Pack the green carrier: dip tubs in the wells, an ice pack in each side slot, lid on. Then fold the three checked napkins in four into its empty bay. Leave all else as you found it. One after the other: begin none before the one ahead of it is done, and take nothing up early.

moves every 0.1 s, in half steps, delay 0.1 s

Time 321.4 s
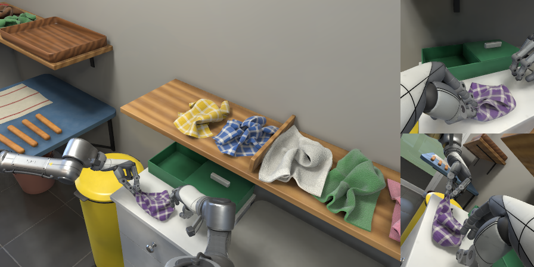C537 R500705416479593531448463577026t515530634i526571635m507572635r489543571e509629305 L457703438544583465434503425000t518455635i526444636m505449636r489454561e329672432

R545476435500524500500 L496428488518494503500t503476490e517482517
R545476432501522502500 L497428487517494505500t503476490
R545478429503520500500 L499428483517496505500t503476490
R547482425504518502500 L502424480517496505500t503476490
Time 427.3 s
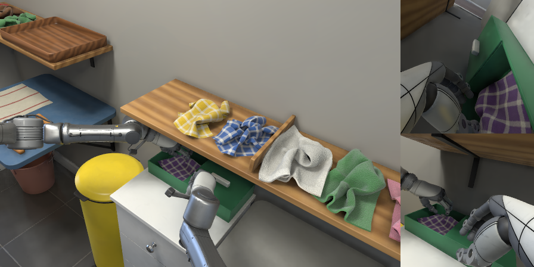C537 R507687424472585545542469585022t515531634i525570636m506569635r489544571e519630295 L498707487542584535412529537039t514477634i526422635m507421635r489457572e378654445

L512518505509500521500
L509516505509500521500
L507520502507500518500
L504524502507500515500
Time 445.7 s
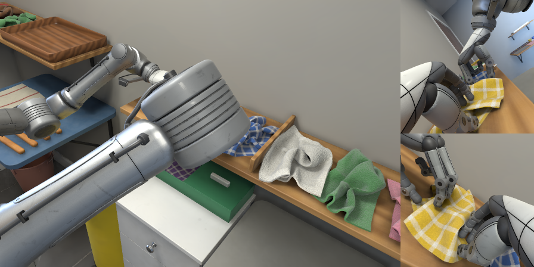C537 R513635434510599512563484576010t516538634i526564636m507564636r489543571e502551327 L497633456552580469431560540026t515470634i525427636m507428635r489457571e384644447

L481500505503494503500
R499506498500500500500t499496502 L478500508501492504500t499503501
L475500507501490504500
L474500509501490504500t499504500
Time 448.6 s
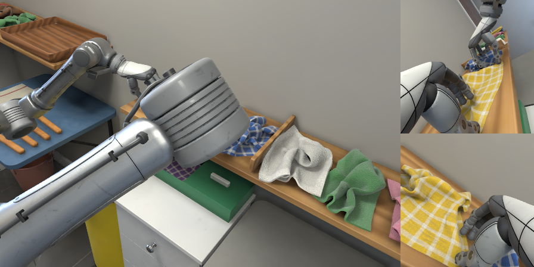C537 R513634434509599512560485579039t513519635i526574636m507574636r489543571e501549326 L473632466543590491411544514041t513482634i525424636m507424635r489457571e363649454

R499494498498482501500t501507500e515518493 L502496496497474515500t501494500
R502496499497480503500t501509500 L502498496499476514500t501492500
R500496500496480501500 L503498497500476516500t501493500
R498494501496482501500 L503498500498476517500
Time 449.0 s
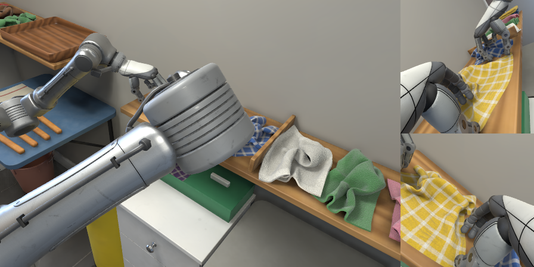C537 R513633435506599510547489588035t514524634i526575636m507575636r489543571e503550324 L473632467532595497406532494036t514476634i525424636m507424635r489457571e366647454

R498494501496482501500t500502500 L502498499497474515500
R500496500497480503500t500501500 L502498499497474515500
R500496500497480503500e504508505 L502498499500476516500
R500496500496480501500e508514504 L503498500500476516500
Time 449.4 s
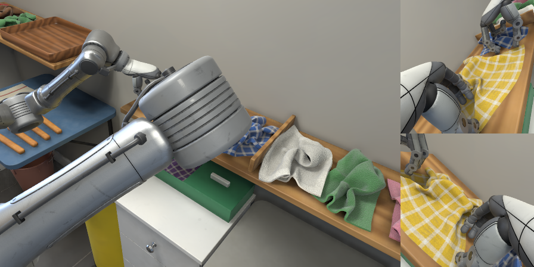C537 R513632435503600507534492594034t514525634i526575636m507575636r489543571e502549324 L473632467521598500405521476034t514475634i525424636m507424635r489457571e371643455

R500498500496482501500 L503498500497476515500
R500498500497482503500 L503500500497476515500
R497496500496482501500 L502498499498476517500
R499494498496482501500 L502498499499478514500
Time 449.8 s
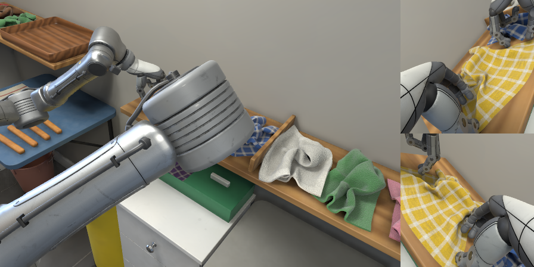C537 R514632435501600505523495597034t514526634i526575636m507575636r489543571e503550325 L474632468511599501409511461034t514475634i525424636m507424635r489457571e376639454

R497496500497484500500 L502498499499480511500
R499498498498490501500 L500500500499486508500
R497498500498494501500 L500498500499492506500
L497498500
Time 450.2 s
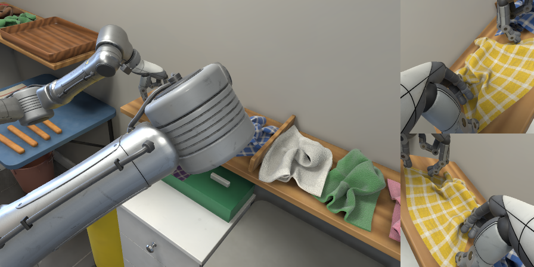C537 R514632435500600503513497599034t514526634i526575636m507575636r489543571e504552325 L474632468503600501414503450034t514475634i525424636m507424635r489457571e380636453

hold
L496498498501500502500
R497498497
L499498498500500500500
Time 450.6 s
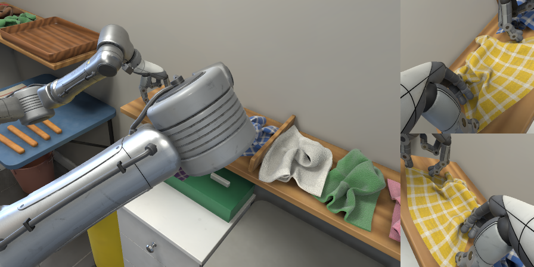C537 R513632436500600503512497599034t514526634i526575636m507575636r489543571e504552325 L474632468502600501414503449034t514475634i525424636m507424635r489457571e380635453

hold
R496498495500502500500
R495498494500504500500 L496500498
R494498492502508499500e489488509 L493502498
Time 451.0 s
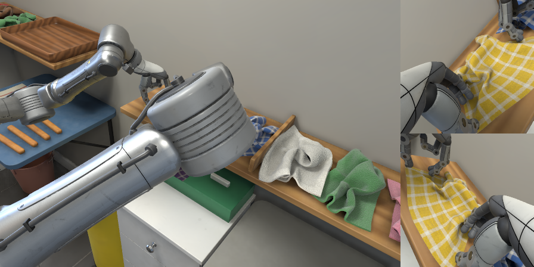C537 R513632435500600503513497599034t514526634i526575636m507575636r489543571e504552325 L474632468502600501414503449034t514475634i525424636m507424635r489457571e380636453

R491500489500512500500 L490502498
R490500488500514500500 L490504500
R490500488500514500500e502502499 L492504499
R490502488500512500500e507510496 L494506499
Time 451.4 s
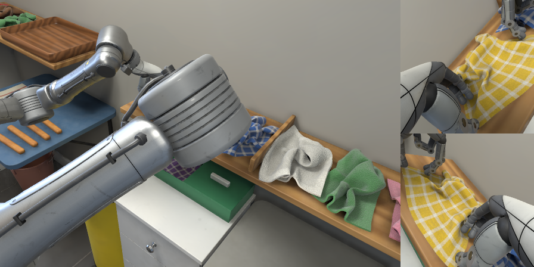C537 R512632433500600503522497598034t514526634i526575636m507575636r489543571e502548324 L473633468503600501414503449034t514475634i525424636m507424635r489457571e379637454

R493502488500512500500e507512496 L499508498
R494506489500512500500 L499508498
R494510492500508500500 L499506498
R495516494 L497502500
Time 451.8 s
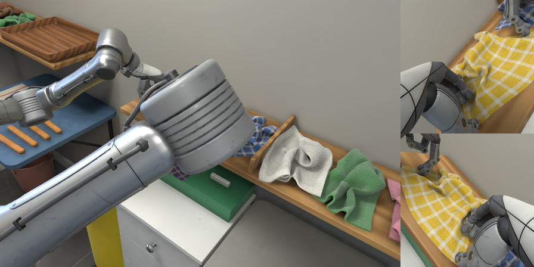C537 R511633432500600503530497595034t514526634i526575636m507575636r489543571e503549322 L472635468502600501414503449034t514475634i525424636m507424635r489457571e378638453

R497516497 L496502498
R499514498 L499504498
R499508498 L499504498
hold
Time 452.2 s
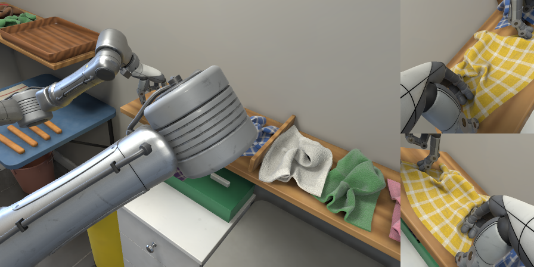C537 R511635431501600503530497595033t515526634i526575636m507575636r489543571e504551323 L472635468502600501414503449033t515474634i525424636m507424635r489457571e378638453

hold
hold
Rt500503500i500496500m500496500 Lt500498500i500504500m500503500
Rt501506500i500494500m500492500 Lt501495500i500507500m500507500
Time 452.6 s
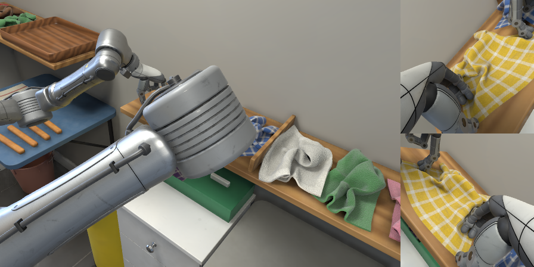C537 R511635431500600503530497595033t515526634i526575636m507575636r489543571e504551323 L472635468502600501414502449033t515474634i525424636m507424635r489457571e378638453

Rt502510500i500494500m500494500 Lt501491500i500510500m500510500
R498506501502502499500t501505500i500494500m500494500 Lt502491500i500506500m500505500
Rt501506500i500494500m500496500 Lt501496500i500505500m500504500
Rt501506500 Lt501496500
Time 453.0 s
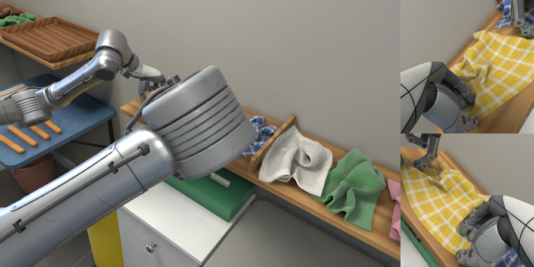C537 R511635431501600503531497595022t515530635i526568636m507567636r489543571e504551323 L472635468502600501414502449018t516468634i525434636m507433635r489457571e378638453

R500508500500500500500t501505499i500498499 Lt500495499i500503499m500503499
R500508500t501512497i499495498m500495498r500501499 Lt501486496i499507497m500506497r500500498
Rt502518495i499492498m500491497r500500497 Lt502480493i499510496m499509496r500500497
Rt502518495i499492498m500492497r500500497 Lt501485495i499507498r500500497
